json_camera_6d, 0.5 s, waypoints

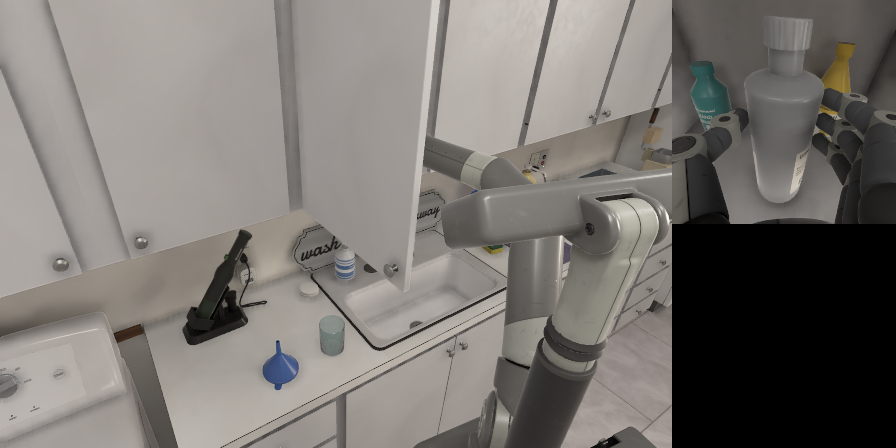R 54 -286 1322, -53 -30 79, 84 -29 46, 78, tips 0 -53 176, 30 48 178, 0 48 178, -30 48 178. Camera 1096, -1 -85 -52
{"arm": {"position": [0.054, -0.286, 1.322], "rotation": [-0.091, -0.909, -0.408, 0.840, -0.290, 0.458], "gripper": 0.078, "thumb": [0.000, -0.053, 0.176], "index": [0.030, 0.048, 0.178], "middle": [0.000, 0.048, 0.178], "ring": [-0.030, 0.048, 0.178]}}

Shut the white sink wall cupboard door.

{"arm": {"position": [0.058, -0.282, 1.317], "rotation": [-0.091, -0.909, -0.407, 0.840, -0.289, 0.459], "gripper": 0.104, "thumb": [0.000, -0.065, 0.176], "index": [0.030, 0.063, 0.178], "middle": [0.000, 0.063, 0.178], "ring": [-0.030, 0.063, 0.178]}}
